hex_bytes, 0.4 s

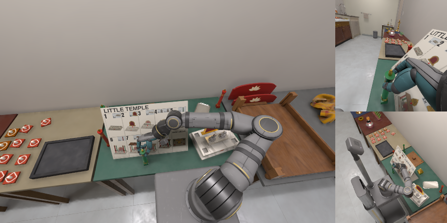R -111 583 230, -18 82 -54, -95 0 30, 5, tips 12 25 104, 14 48 105, 5 37 59. Base. Camera 712, 0 78 63, 100 0 0

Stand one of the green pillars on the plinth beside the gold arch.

85C7FA786800800800FFF8008008007FC7EB8018008017DC800800800
